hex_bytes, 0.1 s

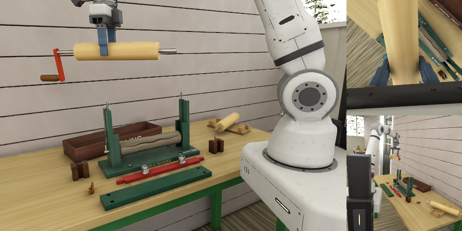R -190 -17 727, -1 100 0, 15 0 99, 50. Base. Camera 390, -1 24 97, 100 2 0

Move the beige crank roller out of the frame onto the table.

8297BC82A800803729A29800800800
